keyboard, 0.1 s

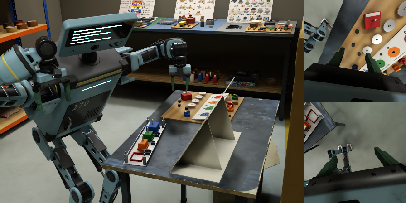R -383 498 1268, 0 100 0, -68 0 -74, 110. L 121 665 1837, 0 100 0, 100 0 -4, 62. Base. Camera 776, -1 37 93, 100 4 0

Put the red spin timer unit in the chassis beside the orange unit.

L> d9 f4 w20 q5
